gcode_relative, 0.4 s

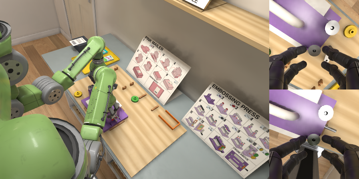R 373 97 153, 0 0 -100, 41 -91 0, 31, tips 19 -23 146, 18 24 147, -18 24 147, -18 -24 147. L 460 304 153, 0 0 -100, -56 83 0, 31, tips 19 23 146, 18 -23 146, -18 -23 147, -18 24 146. Base. Camera 116 -341 895, 47 47 -74, 77 -63 9

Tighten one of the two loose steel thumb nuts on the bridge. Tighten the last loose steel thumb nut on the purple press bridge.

T1 G91 G1 X0.0 Y0.3 Z0.2 A0.0 B0.0 C0.0 S21.5
T1 M100 (thumb) 0.0 5.1 0.0
T1 M100 (index) 0.0 -5.9 0.0
T1 M100 (middle) 0.0 -4.5 -0.3
T1 M100 (ring) 0.0 4.9 -0.4
T2 G91 G1 X0.3 Y0.1 Z-0.2 A0.0 B0.0 C0.0 S24.0
T2 M100 (thumb) 0.0 -4.1 0.0
T2 M100 (index) 0.0 3.9 0.0
T2 M100 (middle) 0.0 4.9 0.0
T2 M100 (ring) 0.0 -5.1 0.0
